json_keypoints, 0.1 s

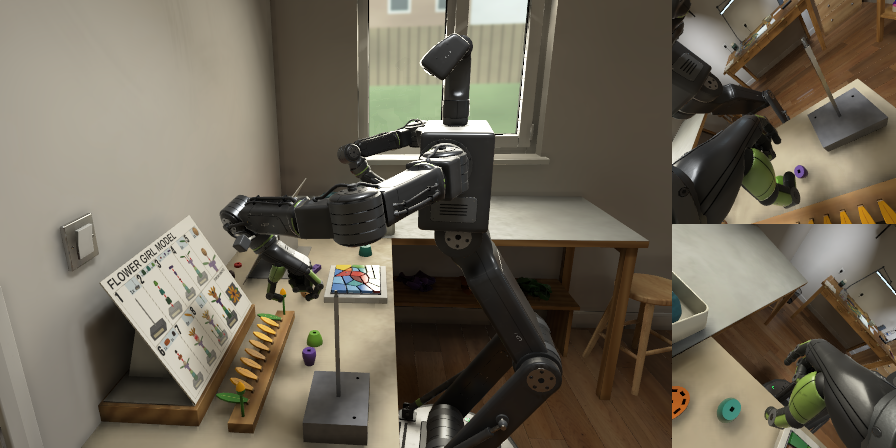R 275 -382 962, 1 1 -100, -94 -33 -1, 47, tips 15 4 123, 15 89 124, 6 44 74, -10 40 66, -21 39 60. L 342 381 960, 0 0 -100, 97 24 1, 29, tips 17 -16 107, 16 -77 108, 7 -43 74, -10 -40 66, -21 -39 60. Base. Camera 33 1257 1438, 22 -92 -31, -97 -23 -2
{"right": {"points": [274.6, -382.5, 1082.3, 307.3, -370.5, 962.6, 243.6, -392.8, 962.0], "thumb": [14.9, 4.2, 123.1], "index": [15.2, 89.5, 124.2], "middle": [6.4, 43.8, 73.8], "ring": [-9.8, 40.5, 66.0], "little": [-21.0, 39.3, 59.5]}, "left": {"points": [341.2, 380.7, 1079.9, 365.5, 387.0, 960.1, 318.0, 375.1, 959.8], "thumb": [16.6, -16.3, 107.3], "index": [16.0, -77.3, 107.6], "middle": [6.6, -43.2, 74.4], "ring": [-9.7, -40.2, 65.9], "little": [-20.9, -38.8, 59.7]}, "base": [0.0, 0.0, 0.000]}

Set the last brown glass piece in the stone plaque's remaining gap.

{"done": true}
